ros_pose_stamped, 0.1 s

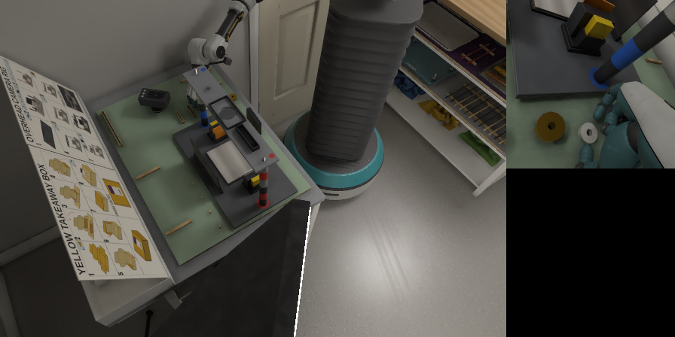R 395 -560 814, 0 1 -100, 100 8 0, 22, tips 16 21 107, 17 73 107, 6 44 74, -10 40 66, -22 39 59. Base. Camera 1307 -155 1948, -51 -12 -85, -22 98 -1
pose: {position: {x: 0.3955, y: -0.5599, z: 0.8142}, orientation: {x: -0.678, y: -0.735, z: -0.003, w: 0.003}}
gripper: {position: 0.0218}
thumb: {thumb_x: 0.0160, thumb_y: 0.0214, thumb_z: 0.1065}
index: {index_x: 0.0165, index_y: 0.0729, index_z: 0.1073}
middle: {middle_x: 0.0062, middle_y: 0.0436, middle_z: 0.0742}
ring: {ring_x: -0.0099, ring_y: 0.0400, ring_z: 0.0658}
little: {little_x: -0.0216, little_y: 0.0391, little_z: 0.0595}
base: {forward: 0.0000, left: 0.0000, turn_left: 0.000}

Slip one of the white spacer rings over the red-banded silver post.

pose: {position: {x: 0.3954, y: -0.5599, z: 0.8103}, orientation: {x: -0.678, y: -0.735, z: -0.002, w: 0.002}}
gripper: {position: 0.0220}
thumb: {thumb_x: 0.0161, thumb_y: 0.0212, thumb_z: 0.1066}
index: {index_x: 0.0161, index_y: 0.0729, index_z: 0.1073}
middle: {middle_x: 0.0062, middle_y: 0.0436, middle_z: 0.0748}
ring: {ring_x: -0.0101, ring_y: 0.0401, ring_z: 0.0657}
little: {little_x: -0.0211, little_y: 0.0390, little_z: 0.0588}
